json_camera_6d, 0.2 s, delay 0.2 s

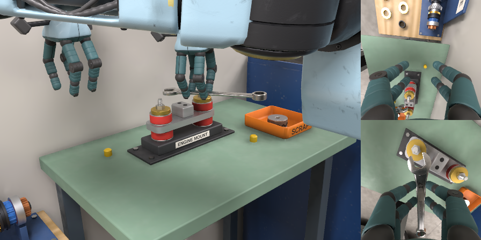R 35 -61 754, 6 94 34, 37 -34 86, 14, tips 19 -15 131, 19 16 131, -19 14 131, -19 -14 131. L -196 -68 685, 4 94 35, -71 -22 67, 45, tips 19 31 131, 19 -31 131, -19 -30 131, -19 30 131. Base. Camera 346, -4 -94 -35
{"right": {"position": [0.035, -0.061, 0.754], "rotation": [-0.925, -0.075, 0.372, 0.374, -0.337, 0.864], "gripper": 0.014, "thumb": [0.019, -0.015, 0.131], "index": [0.019, 0.016, 0.131], "middle": [-0.019, 0.014, 0.131], "ring": [-0.019, -0.014, 0.131]}, "left": {"position": [-0.196, -0.068, 0.685], "rotation": [-0.705, 0.271, -0.655, -0.708, -0.221, 0.671], "gripper": 0.045, "thumb": [0.019, 0.031, 0.131], "index": [0.019, -0.031, 0.131], "middle": [-0.019, -0.030, 0.131], "ring": [-0.019, 0.030, 0.131]}, "base": [0.000, 0.000, 0.000]}

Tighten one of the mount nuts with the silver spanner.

{"right": {"position": [0.035, -0.044, 0.760], "rotation": [-0.925, -0.075, 0.374, 0.376, -0.338, 0.863], "gripper": 0.000, "thumb": [0.019, 0.001, 0.124], "index": [0.019, -0.009, 0.120], "middle": [-0.019, -0.009, 0.119], "ring": [-0.019, 0.009, 0.120]}, "left": {"position": [-0.196, -0.068, 0.685], "rotation": [-0.705, 0.271, -0.655, -0.708, -0.221, 0.671], "gripper": 0.045, "thumb": [0.019, 0.031, 0.131], "index": [0.019, -0.031, 0.131], "middle": [-0.019, -0.030, 0.131], "ring": [-0.019, 0.030, 0.131]}, "base": [0.000, 0.000, 0.000]}
